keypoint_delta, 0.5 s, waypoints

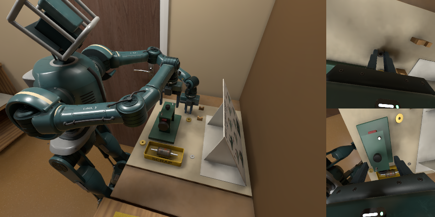R 40 517 686, 0 100 -1, 97 0 -25, 73. L 170 687 829, 0 100 0, 97 0 -26, 18. Base. Camera 715, 1 63 78, 100 -2 0

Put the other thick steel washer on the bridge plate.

R566535392542500491456500513 L471407476493500503510500498
